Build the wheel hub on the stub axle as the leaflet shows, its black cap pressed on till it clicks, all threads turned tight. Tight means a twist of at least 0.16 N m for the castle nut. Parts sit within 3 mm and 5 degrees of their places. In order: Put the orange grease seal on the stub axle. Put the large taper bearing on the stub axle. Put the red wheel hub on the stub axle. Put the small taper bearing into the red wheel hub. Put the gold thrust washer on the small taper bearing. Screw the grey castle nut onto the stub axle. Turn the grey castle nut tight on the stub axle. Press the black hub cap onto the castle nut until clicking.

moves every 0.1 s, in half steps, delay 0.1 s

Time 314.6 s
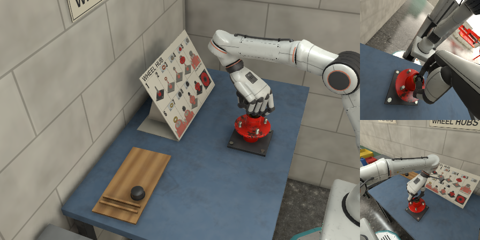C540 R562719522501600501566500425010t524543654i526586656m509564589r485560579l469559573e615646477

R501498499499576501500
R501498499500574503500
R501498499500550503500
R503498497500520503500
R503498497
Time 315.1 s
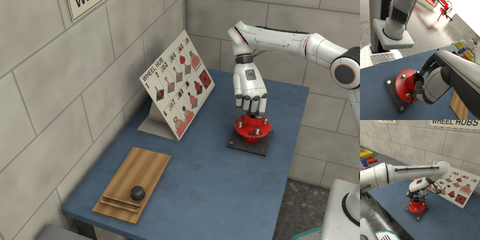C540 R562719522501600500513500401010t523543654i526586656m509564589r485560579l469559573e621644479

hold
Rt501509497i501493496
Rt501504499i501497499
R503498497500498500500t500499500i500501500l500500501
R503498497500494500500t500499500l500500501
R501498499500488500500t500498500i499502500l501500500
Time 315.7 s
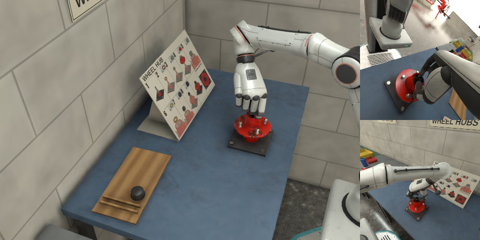C540 R562719522500600500514500401012t523542655i526586656m509564589r485560579l469559573e621644478

R501498499501466501500t500498500i499503500l501500500
R503500497501440501500t500496500i500505500m500500501r500500501
R503500497500426500500t500496500i499506500m500499507r500499502l500499502
R501500499499420499500t500498500i499505500m500497510r500497509l501496505
R501502499500416497500t501501500m500498511r500498506l502496506
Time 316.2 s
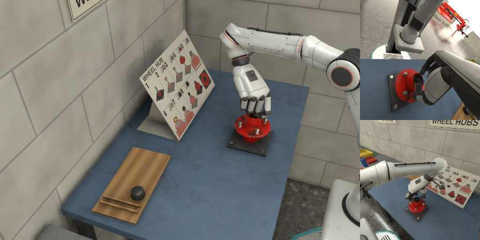C540 R563719522499600500558501419020t523537655i524593656m509563594r486560581l469558574e615646477

R503500497501412499500m500500508l501498507
R504500499501402499500m500501505r500500503
R504498499501396499500l500501504
R504498499501396499500m500500502r500500503l501500503
R506498500501396499500r500500503
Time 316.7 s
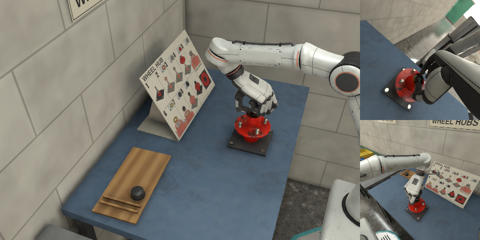C540 R563719522499600499600501496019t524538655i524595656m509562604r486558589l469556583e619640464

R504498502501396499500r500500503
R503498503501396501500r500500503
R503498500501396501500r500499502
R503498500501396501500
R503498500501400501500
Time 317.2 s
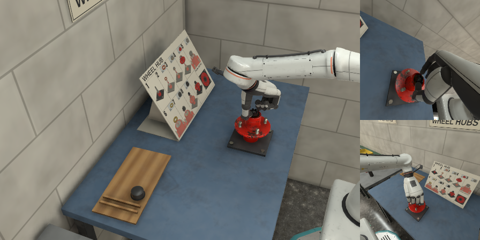C540 R563719522501600499558500581019t524538655i524595656m509562605r486557594l470555584e642632449

R501498501500400503500
R501498501501404504500
R501498499501412504500
R501498499501428504500
R501496501500442506500
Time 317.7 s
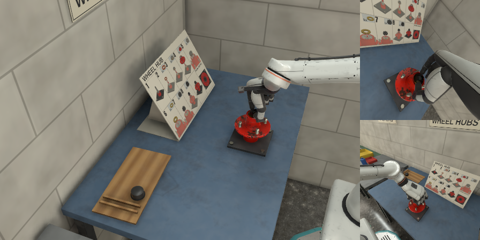C540 R563719522502600500474501596019t524538655i524595656m509562605r486557594l470555584e662632438

R501498501498448504500
R500498500500452503500
R499498501500454503500
R499498501500456503500
R501498501498456504500
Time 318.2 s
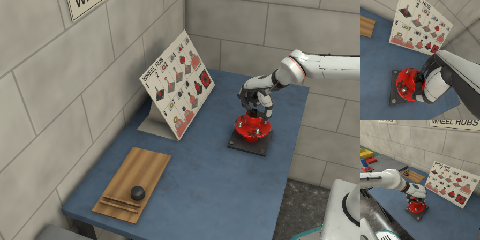C540 R563719523502600500432501574019t524538655i524595656m509562605r486557594l470555584e663633434

R501498501498456504500
R499496501500456503500
R499498501500454503500
R499498501497452503500
R499498501497452503500
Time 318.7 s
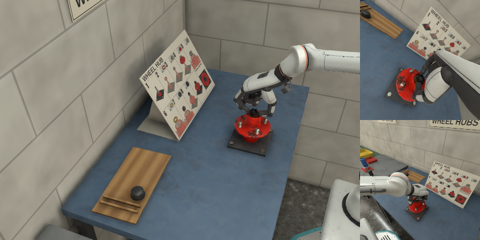C540 R563719523501600501408500538019t524538655i524595656m509562605r486557594l470555584e658632437

R499498501497450503500
R500498500499442501500
R500498500499434501500
R499498501497430503500
R499500501496420501500
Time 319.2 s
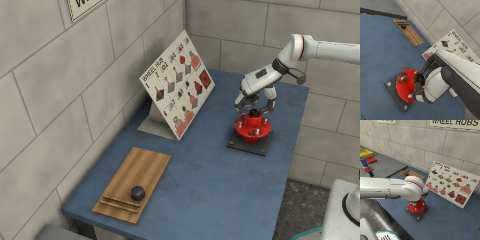C540 R562719523500600502401500484019t524538655i524595656m509562605r486557594l470555584e649632450

R500500500497414500500
R500500500497442500500
R500500500496478498500
hold
R501498499499500499500
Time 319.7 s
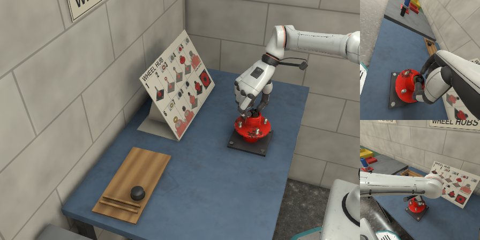C540 R562719523500600500421500439019t524538655i524595656m509562605r486557594l470555584e641634462

R501498499t500502500i500499500
Rt501507500i501493500
Rt500511500i501489500
Rt500510500i501489500
R501500499500502500500t500498499i500502499m500500499
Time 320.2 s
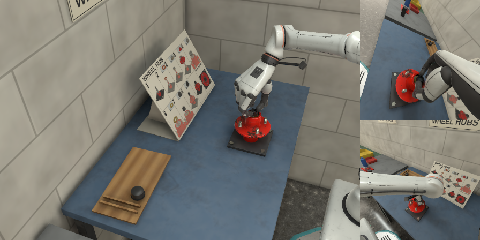C540 R562719523500600500421500439009t524544656i525587657m509562605r486557594l470555584e640634462

R499500499500504500500t500501497i500500497m500500496r500501497l500501497
R499500499500508500500t501505496i501496496m500499495r500500496l501501496
R501498499500536500500t501507497i501494497m500500495r500500496
R501498499501570499500t501511497i501492498m500500495r500500496l501501496
R501498499503582500500m500500496r500500496
